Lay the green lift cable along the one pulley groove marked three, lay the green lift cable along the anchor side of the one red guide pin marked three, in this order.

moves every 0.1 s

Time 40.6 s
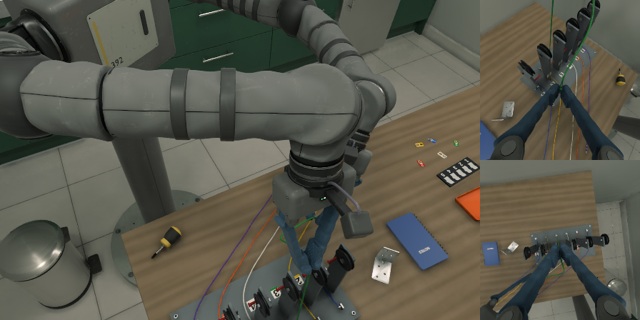C551 R529629303505595471411491456000e442569330 L543661340468579448415500552005e541611455

hold
hold
R496500508498500499500 L502503504
R491501517496500498500 L503506509
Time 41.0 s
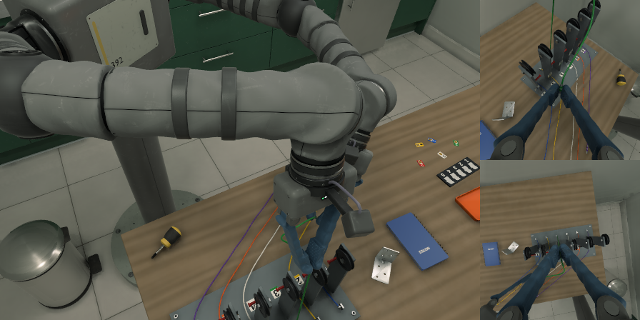C551 R529629304506595470411491456000e442569330 L543662340468579448415500552005e541612455

R487505527493499496500 L504509515
R484509533491499494500 L505512519
R480517539491499493500 L505516524502500500500
R478524543492499492500 L505520528503500499500
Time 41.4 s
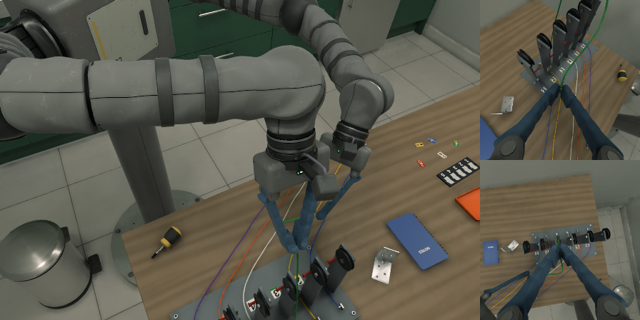C551 R525631313511591461411492456000e435566327 L545665346468579448415500552005e544614461

R477535544493499493500 L503522531505500498500
R479544542494499493500 L500524533506500497500
R481553536495500494500 L497525531507500496500
R485558528495500494500 L494526526507500496500
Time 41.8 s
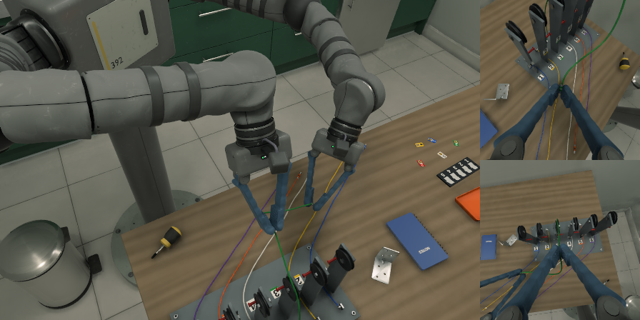C551 R518644327519587454411496456000e431569323 L545673356471583452415500552005e547615469

R489562518495500494500 L492526519506500497500
R492564508495499495500e511529495 L490526511505500498500
R495561495495499495500 L489527504
R498556483496499496500 L489527498502500499500
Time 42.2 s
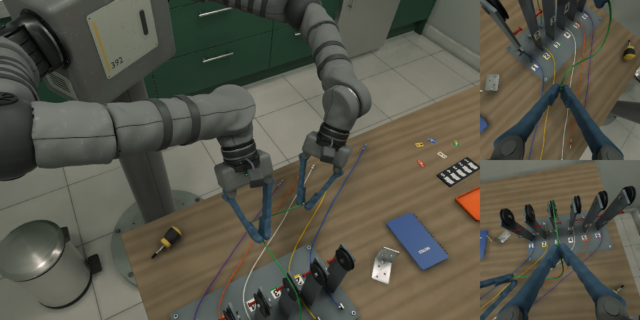C551 R515664330524582449410499456000e435578321 L543681361473586457415500552005e547617471

R500547471496500496500 L489527493502500498500
R503538464497500497500 L489528490502500498500
R505526461 L488528485503500498500
R506516463 L486528481503500498500
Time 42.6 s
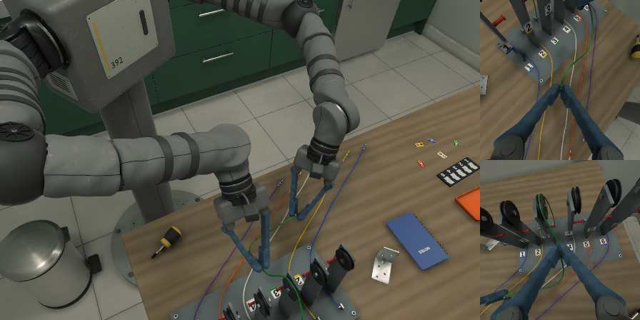C551 R516677320527580446410500456000e434588318 L539690358475588459415500552005e545621467

R508509470 L485525478504500497500
R510506478 L485522479504500497500
R512506488 L491521488505500496500
R512507494 L497520499506500496500
